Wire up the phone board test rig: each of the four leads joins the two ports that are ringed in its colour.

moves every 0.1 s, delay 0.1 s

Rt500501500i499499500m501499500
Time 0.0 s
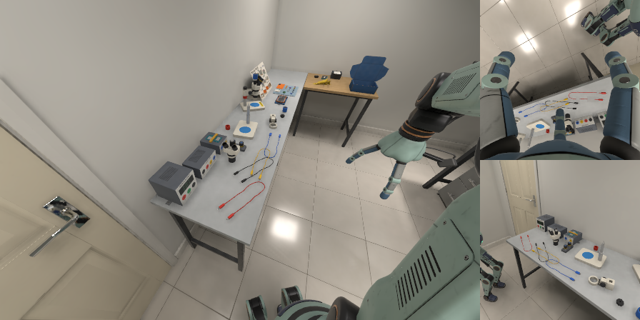C545 R606598332500600500403500477142t500418647i571541647m429541647e555513264

Rt500503500i494497501m506497501
Rt500521506i478488506m522488506
Rt500532507i478488505m522488505
Rt500532505i478487503m522487503
Rt500536499i486491500m514491500
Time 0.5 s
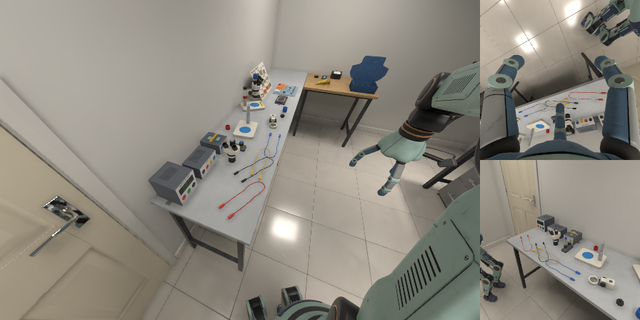C545 R606598332500600500403500477110t500437652i554532651m446532651e555513264

Rt500538492i489493499m511493499
Rt500538487i491495498m509495498
Rt500535481i492496497m508496497
Rt500531476i493496497m507496497
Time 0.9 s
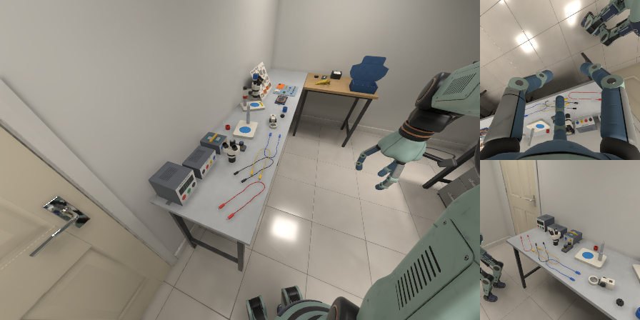C545 R606598332500600500403500477059t500478649i540523651m460523651e554513264

Rt500526476i494496497m506496497
Rt500520479
Rt500515483
Rt500508484
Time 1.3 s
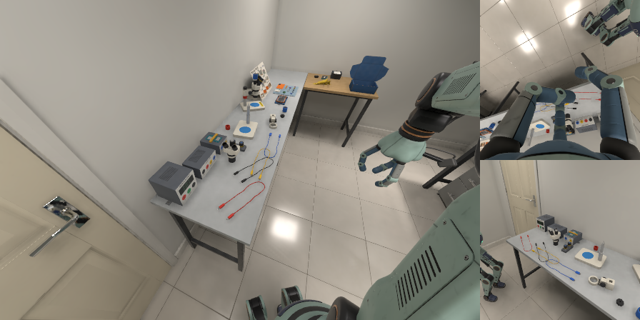C545 R606598332501600500403500477043t500517621i531518648m469518648e554513264

Rt500503490i490495502m510495502
hold
Rt500499496i489494501m511494501
Rt500499496i488493498m512493498
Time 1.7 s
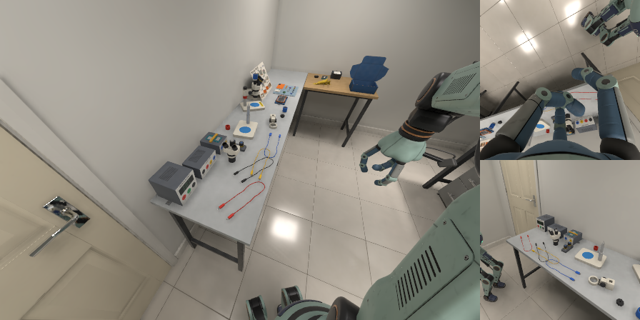C545 R606598332500600500403500477040t500528603i524514649m476514649e554513264

hold
hold
hold
hold
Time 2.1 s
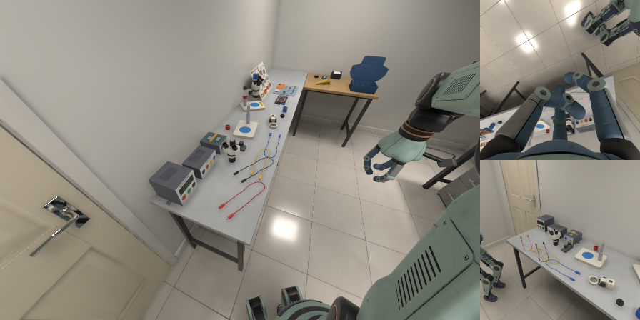C545 R606598332500600500403500477022t500527599i513508647m487508647e554513264

Rt500501501
hold
Rt500501502
Rt500500502
Rt500500502
R492504502
R481510505500501500500
R467518509500510498500
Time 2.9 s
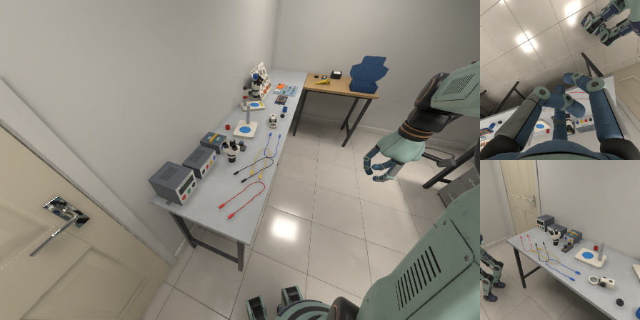C545 R606598332500600500403500477022t500528602i512507647m488507647e554513264

R455524512500523496500
R450527514500531494500
R449527515500534494500
R449528515499535494500
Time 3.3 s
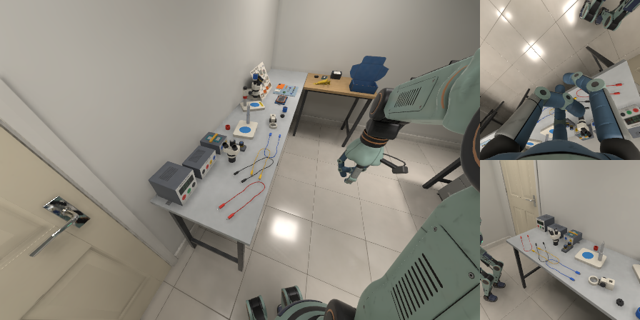C545 R587608337506600499400507506022t500528603i512507647m488507647e550513263

R450528514498535494500
R450528514497535495500
R449528515496536495500
R450528515495536496500
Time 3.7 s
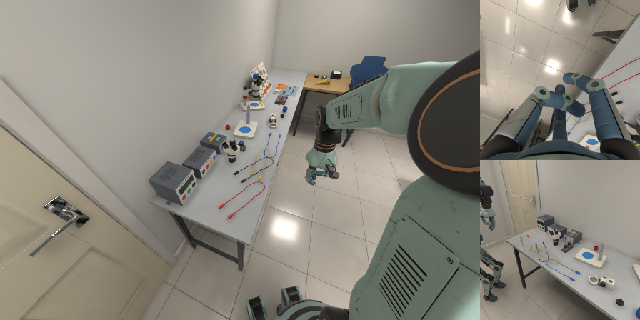C545 R568619343513599492414516548022t500528602i512507647m488507647e548516273

R450529516495536497500
R451529515495536497500
R450530515494536498500
R451529515494536499500
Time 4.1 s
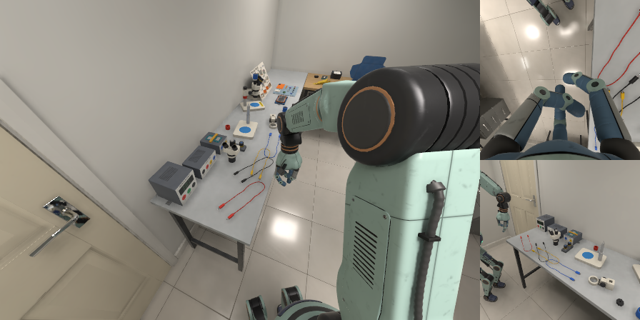C545 R543633349512596476457526586022t500528603i512507647m488507647e542525290

R451530515494536500500
R452530515494535501500
R452531514494536501500
R453531514494536502500
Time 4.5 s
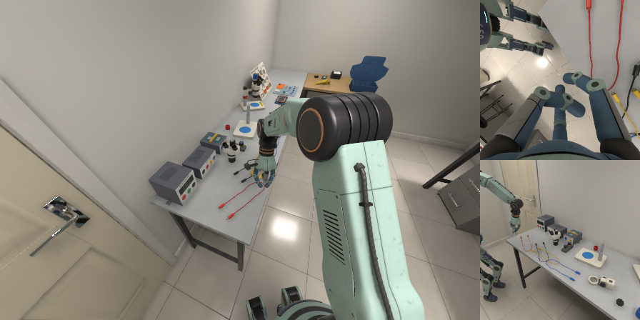C545 R521646355498593464507536593022t500528602i512507647m488507647e536539305

R453532513494536504500
R453533513495536505500
R455534511496534505500
R463532508497526504500
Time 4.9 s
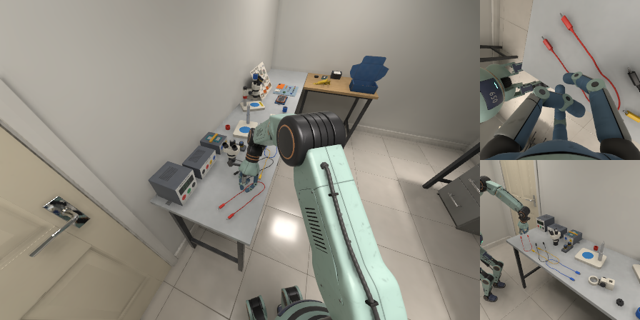C545 R499660360476590463550544574022t500528602i512507647m488507647e531552314

R472528505499514503500
R483519503
R494508502
hold
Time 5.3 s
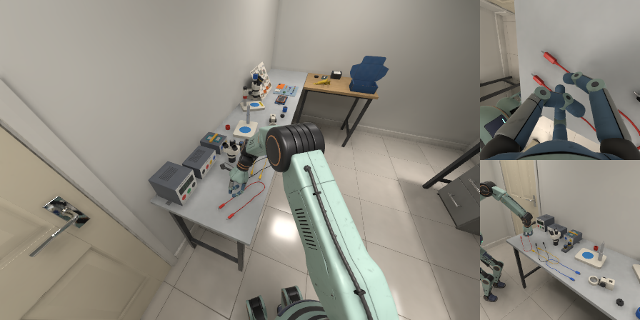C545 R486672362464587467565548559022t500528602i512507647m488507647e527560318

R501500500500500500500
hold
hold
R495504495
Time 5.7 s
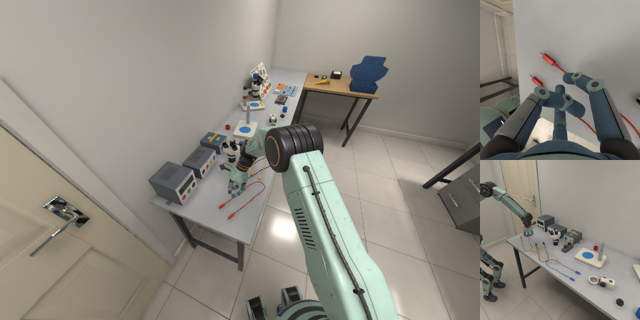C545 R485672362464587467565548559022t500528602i512507647m488507647e527560318

R486511488
R485512488
R492506493
hold
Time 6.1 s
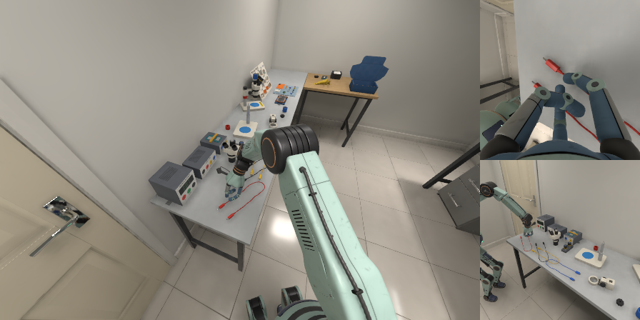C545 R481676358464587467565548559022t500528602i512507647m488507647e524561318

hold
Rt500500499
R499501499
R498502498t500500501
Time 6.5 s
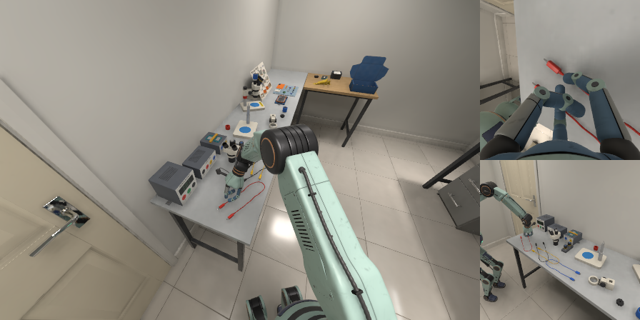C545 R481676358464587467565548559022t500528602i512507647m488507647e524561318

R497503498t500500501
R496503498500501500500
R497503497t500499498
R497502497
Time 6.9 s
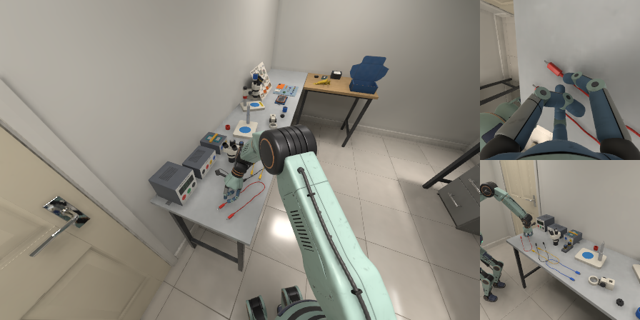C545 R479677357464587467565549558022t500528603i512507647m488507647e523561318

R497503497
R497503497t500500499
R497503498
R497503498
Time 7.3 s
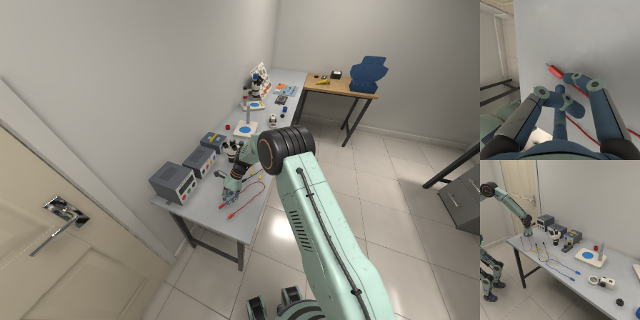C545 R478678356464587468565548558021t500527601i512507647m488507647e523561318

R498503498t500501502
R499504499
R499504500
R499504500t500499499
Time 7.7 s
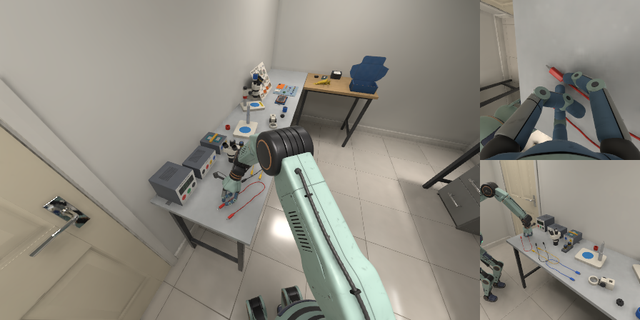C545 R477679355464587468565549558022t500528601i512507647m488507647e522562318

R500504499t500499499
R500505500t500499499
R500505500t500500498
R500504500
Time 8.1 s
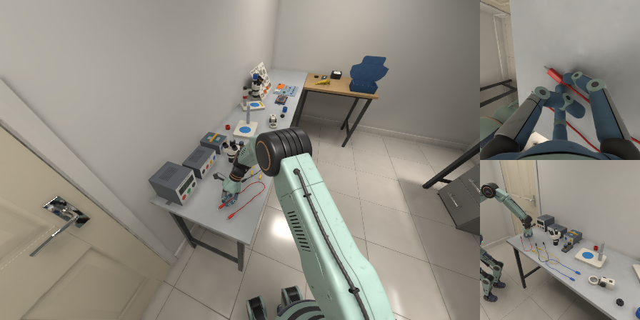C545 R477681355464587468565549558021t500528601i512507647m488507647e522563318

R500500500t500500499m501500500
Rt500500501i499501500m501501500
Rt500500502
Rt500500501
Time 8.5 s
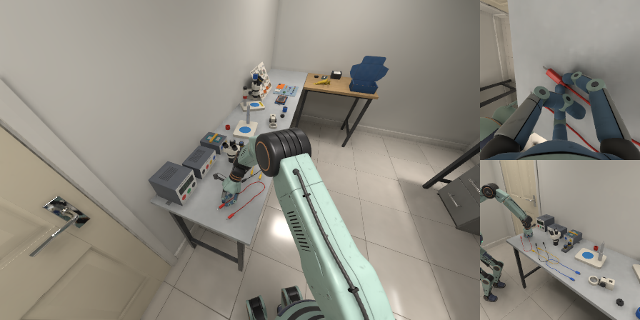C545 R477682355464587468565548558020t500528600i512507647m488507647e522564319

Rt500499498
Rt500499498
Ri494497498m506497498
Rt500500499i495497499
Ri495497498m506496498
Ri495497498m505497498
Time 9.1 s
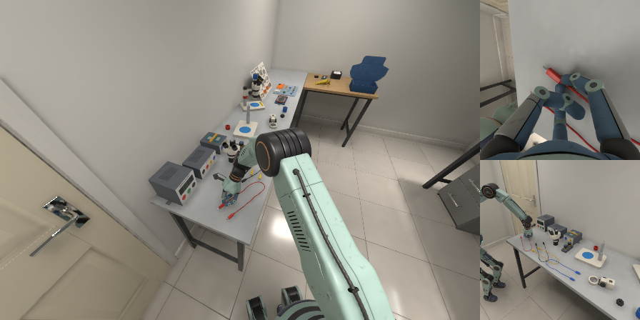C545 R477682355464587468565549558015t500527599i509505646m491505646e522564319

Rt500500501i494497498m506497498
Ri493498498m507498498
Rt500501502i492499497m508498497
Ri489499495m510499495
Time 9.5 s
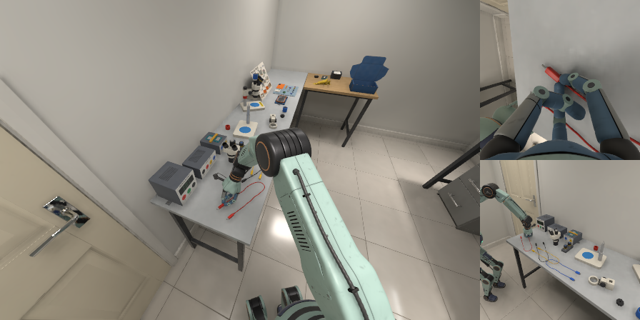C545 R477682355464587468565549558013t500527599i508503646m493503646e522564319

Rt500500498i489500495m511499495
hold
hold
Ri496499497m504500497
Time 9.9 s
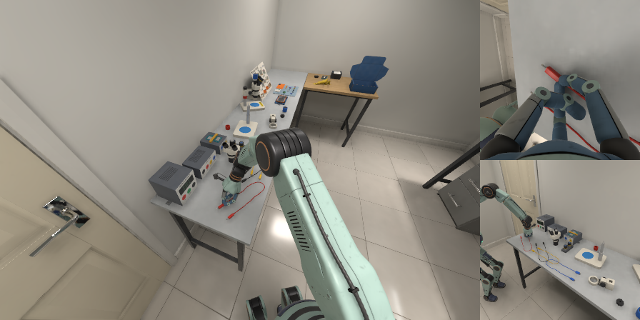C545 R477682355464587468565549558011t500528599i506503646m494502646e522564319

Ri495498496
R500498499t500500501i494498496m505501497
R499488499500501500500i491498495m507500496
R498478498500504500500t500500502m510500495
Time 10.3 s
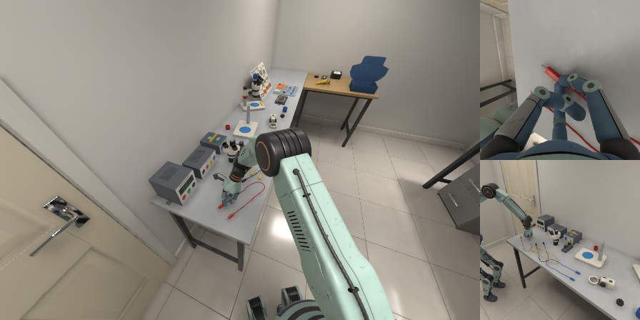C545 R477682355464587468565549558011t500527598i506503645m494503645e522563318

R497475496500512500500
R495477494500521500500
R492480493500525500500
R490483492500526500500
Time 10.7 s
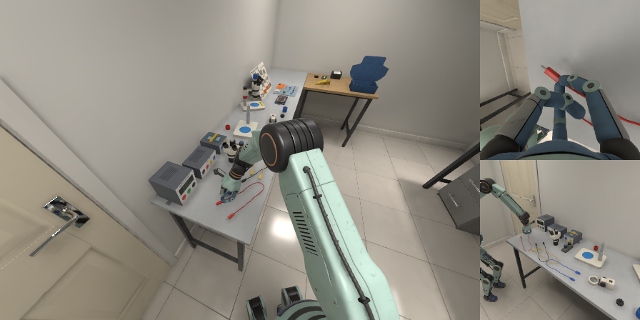C545 R476673354460588473572548549011t500527600i506503645m494503645e523553313

R486486491500526500500
R484489490500525500500
R481494490500526500500
R480499491500526500500
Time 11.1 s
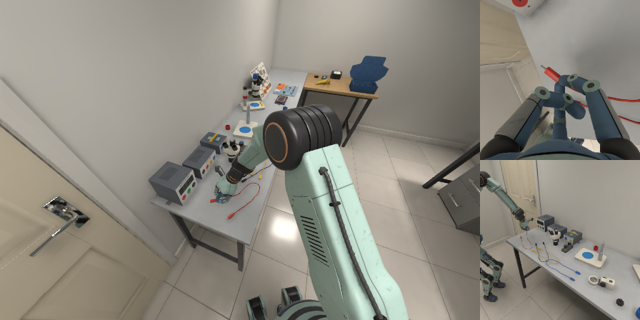C545 R469666350452587492586549514011t500527600i506503645m494503645e523543305

R480503493500526500500
R479506495500525500500
R474512499500521500500
R470516504500515500500
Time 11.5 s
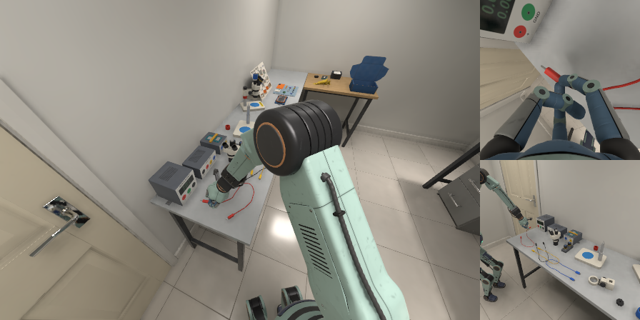C545 R460666348453587511585549480011t500527600i506503645m494503645e518539299

R470512508500509500500
R474505509
R485500506
hold
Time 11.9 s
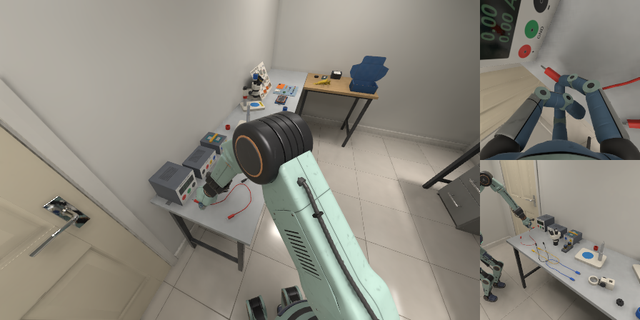C545 R448671350455588518581548467011t500527600i506503645m494503645e510545300

hold
hold
R489502504
R480505506
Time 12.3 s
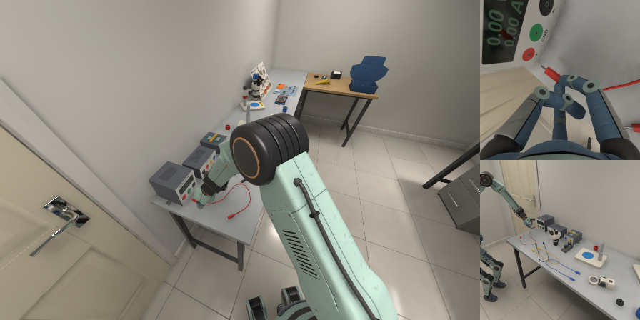C545 R447671351455587518581549468011t500527600i506503645m494503645e509545300

R483504505
R492501503
R498499501
hold
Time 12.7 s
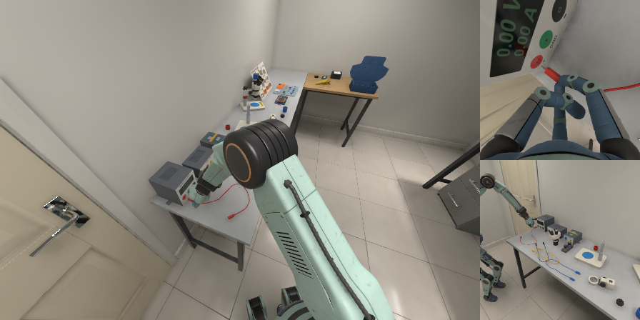C545 R441673353455587518581548468011t500527600i506503645m494503645e506549301

hold
hold
R499500501
R497501501
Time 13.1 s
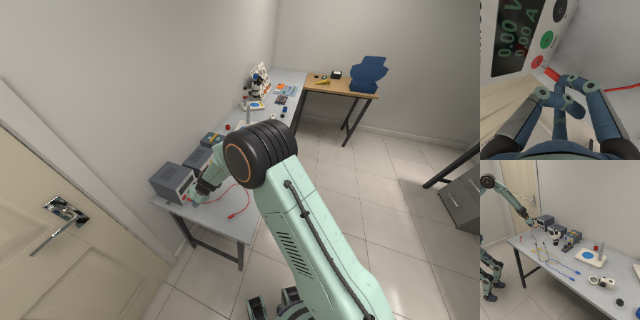C545 R440672353455587518581549468011t500527600i506503645m494503645e506549301

R495501502
R494500502
R494499502
R495499502
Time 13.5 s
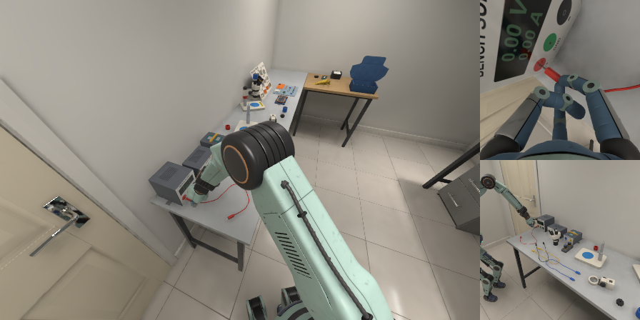C545 R439673353455587518581549468011t500527600i506503645m494503645e505550301

hold
R499500501
hold
Rt500500498i496498499m502499499
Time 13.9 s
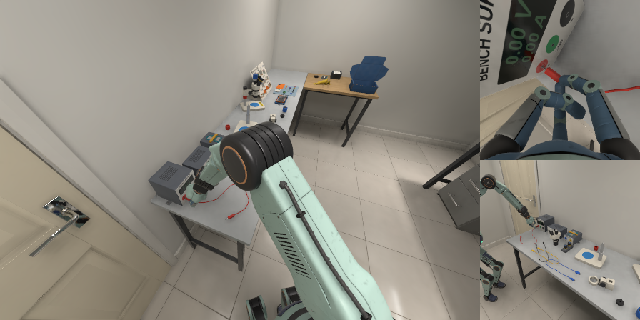C545 R437673354455587518581548468012t500527600i506503645m494504645e504550301

Rt500500499i494497498
R497500501
R494499502t500500501i492496496
R493499502i492495495
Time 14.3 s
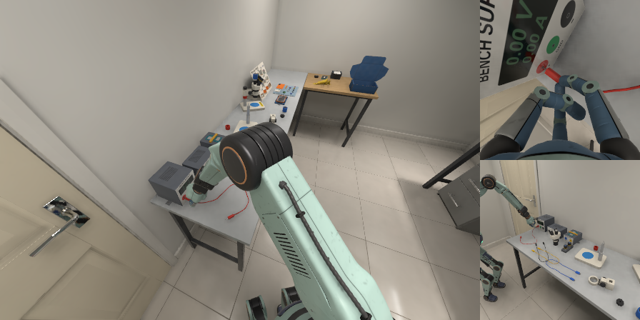C545 R437673354455587518581548468013t500527598i505504646m493505646e504551302

R493500502t500500502
R494500502
hold
hold
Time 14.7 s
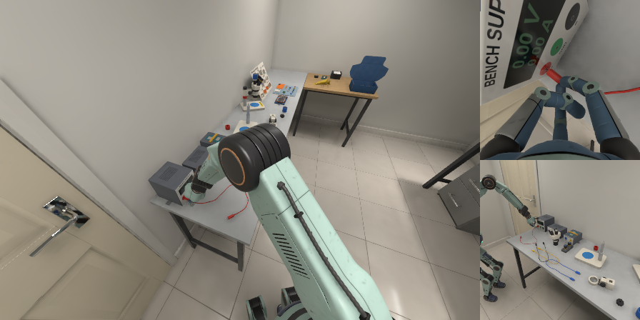C545 R435672355455588518581548468014t500527600i505506646m492506646e503551302

R497501501
Rt500500499
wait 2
Rt500500501
hold
Rt500501502
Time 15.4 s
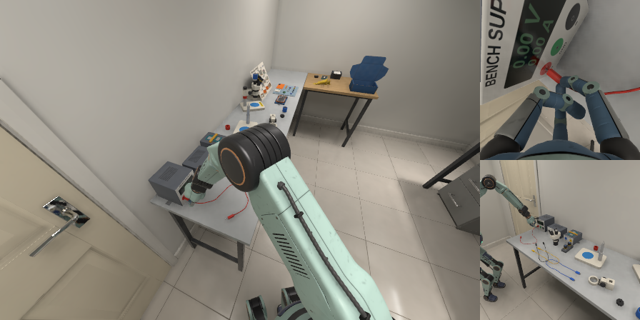C545 R435672355455588518581548468015t500528600i505506646m492506646e503551302

hold
Rt500500498i499495497m506495497
Ri498491495m509492495
R497501502i498489495m509490495
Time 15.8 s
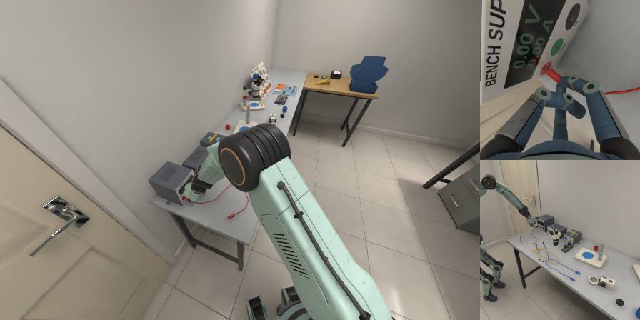C545 R435672355455588518581548468015t500528600i506506646m492506646e503551302

R497501502i495486493m508489494
Ri492486492m508488493
Rt500500501i492488493m509487492
hold
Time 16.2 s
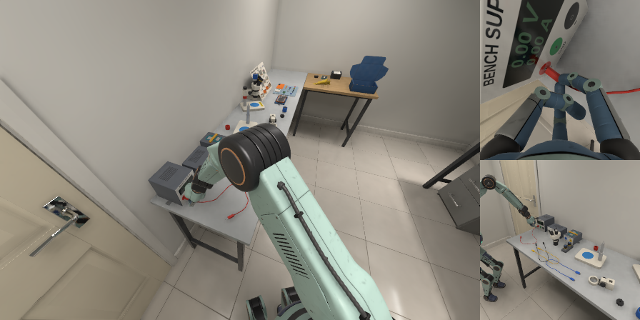C545 R436672355455588518581548468013t500528599i508501645m494503645e503551302

hold
hold
hold
hold
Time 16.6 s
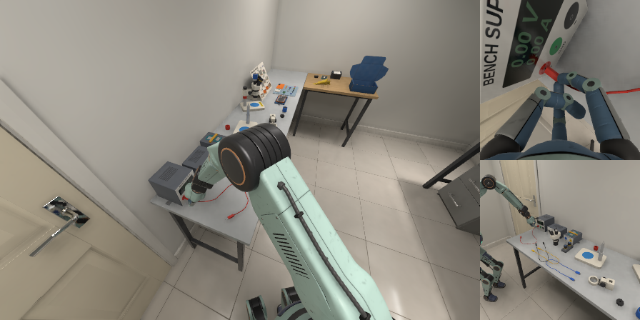C545 R436672355455588518581548467013t500528600i509499644m494501645e503551302

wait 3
R493501503
R492501503
hold
hold
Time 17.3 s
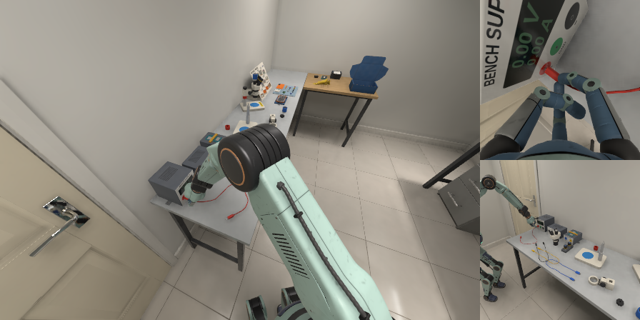C545 R435672355455588518581548467013t500528600i509500645m494502645e503551302

R493501503
Rt500500502
Rt500500499
R496501502
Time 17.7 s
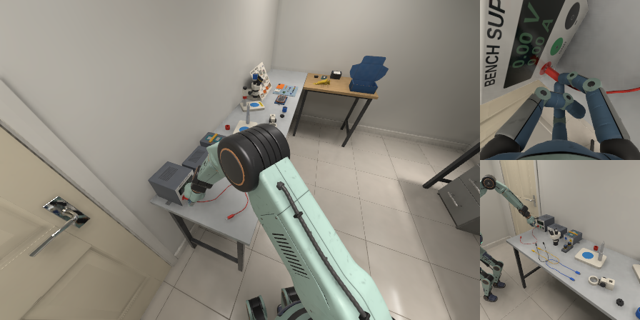C545 R435672355455588518581548467013t500528601i509500645m494502645e503551302

R499501500i492492494
R502502499i492493495
R504501499i492495495m507495495
R503501500
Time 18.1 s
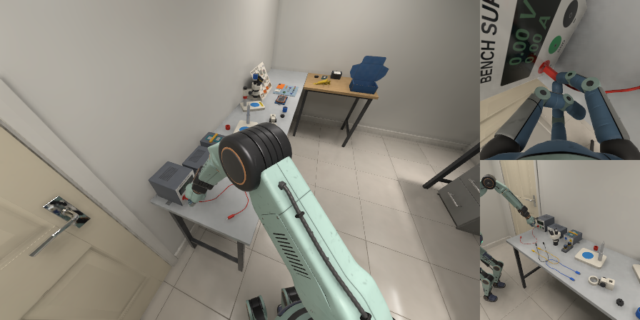C545 R437673354455588518581548468014t500528599i509495643m494497644e504551301

hold
Rt500500502i493497496m506499497
Rt500500503i493496496m505500498
Rt500500502i509505502m491505502
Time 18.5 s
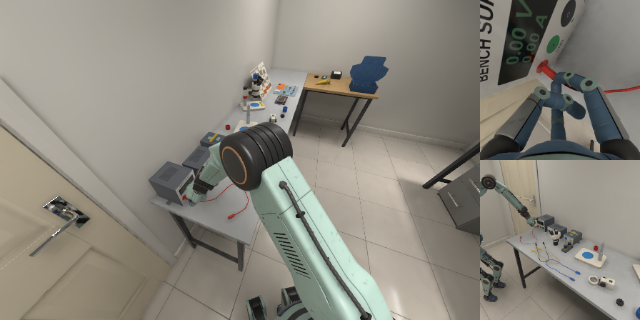C545 R437673354455587518581549468014t500528600i508494643m494496644e504551301

Rt500500498i507504501m493505501
Ri506506501m493505501
Ri505509503m494507502
Ri501508503m498506502
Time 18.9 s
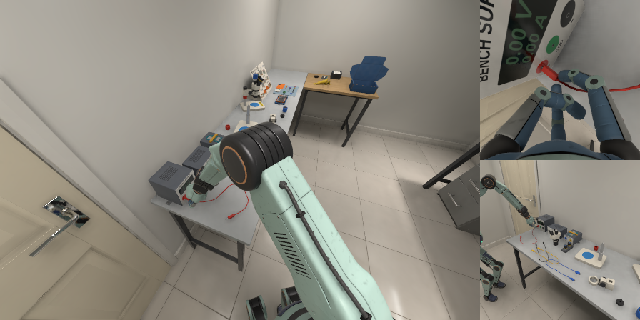C545 R437673354455587518581549468020t500528599i514499644m487501645e504551301

Rt500500501i500507503m500505502
Ri498504501m501503501
hold
Rt500500502
hold
Rt500500502
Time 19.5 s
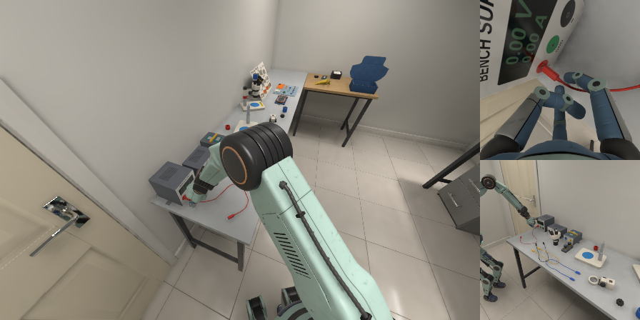C545 R437673354455587518581549468024t500528602i514508647m486507647e504551301

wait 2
R499500499501499503500
R498500500502499505500
R498500501502499506500
R498501501502499506500
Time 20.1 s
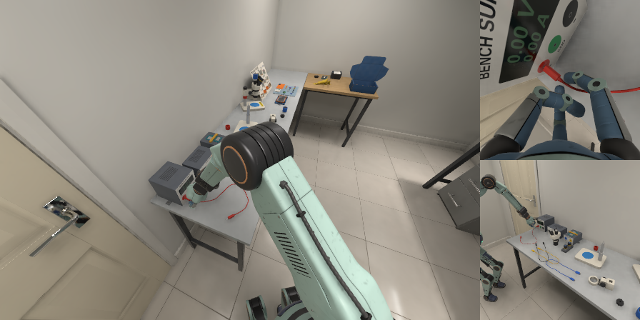C545 R437673354452586519580551469024t500528602i514508647m486507647e505551302

R499501501502500504500
hold
hold
hold
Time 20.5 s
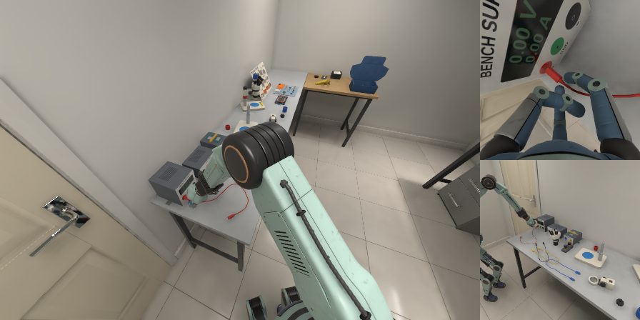C545 R436673354447582521577557471024t500528602i514508647m486507647e505551302

Ri493496500m507497500
hold
hold
Ri496498499
